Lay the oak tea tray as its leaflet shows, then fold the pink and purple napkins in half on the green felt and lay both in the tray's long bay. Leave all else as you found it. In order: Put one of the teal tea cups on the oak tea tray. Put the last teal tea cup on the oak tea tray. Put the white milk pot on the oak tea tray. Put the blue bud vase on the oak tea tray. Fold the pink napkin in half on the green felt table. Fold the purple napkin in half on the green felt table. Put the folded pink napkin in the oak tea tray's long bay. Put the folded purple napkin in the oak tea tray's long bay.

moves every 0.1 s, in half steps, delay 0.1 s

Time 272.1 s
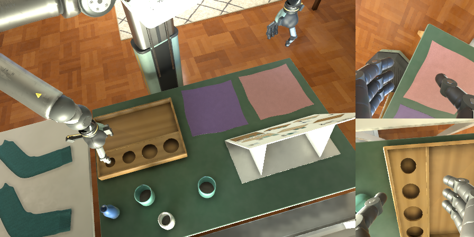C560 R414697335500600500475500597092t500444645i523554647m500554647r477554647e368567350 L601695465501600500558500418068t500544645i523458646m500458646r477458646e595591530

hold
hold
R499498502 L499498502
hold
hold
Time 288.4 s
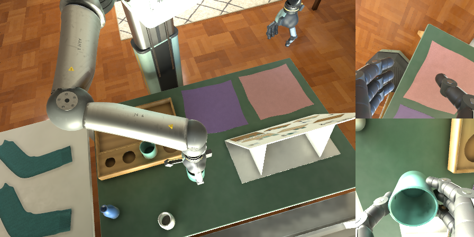C560 R498703316500600499474501597059t500459645i523527647m500536647r477528647e430602320 L602695464500600500558500418068t500544645i523458646m500458646r477458646e595591530

R434498578
R433498580
R436500579
R441506571e463506510
R451514559e473504508
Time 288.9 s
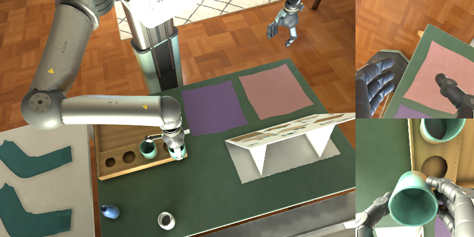C560 R480703338500600500475500597059t500459645i523527647m500536646r477528647e414604322 L602695464500600500558500418068t500544645i523458646m500458646r477458646e595591530

R468524539
R486528518
R495518507
R497506501
hold
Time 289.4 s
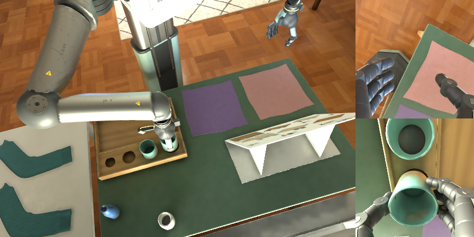C560 R473709347500600500475500597059t500459645i523527647m500536646r477528647e410607324 L602695464500600500558500418068t500544645i523458646m500458646r477458646e595591530

R497498501
hold
R500504504
R500510504
R498516504
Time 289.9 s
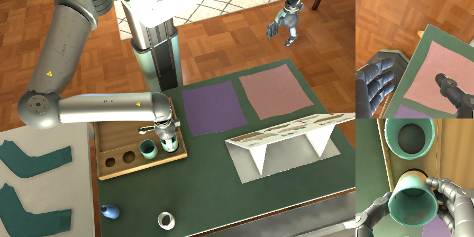C560 R473710347500600500475500597059t500459645i523527647m500536646r477528647e411607324 L602695464500600500558500418068t500544645i523458646m500458646r477458646e595591530

R498520504
R499522502
R498520499500500500500
R497520501
R499518502
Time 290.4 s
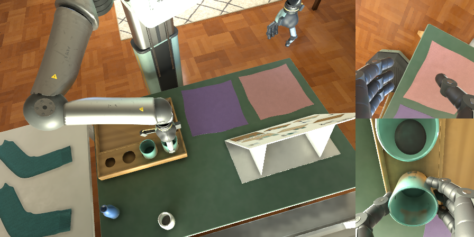C560 R473716347500600500474500597059t500459645i523527647m500536646r477528647e412610324 L602695464500600500558500418068t500544645i523458646m500458646r477458646e595591530

R499514502
R497508501
hold
hold
hold
Rt500509499i500495499m500496500r500495499
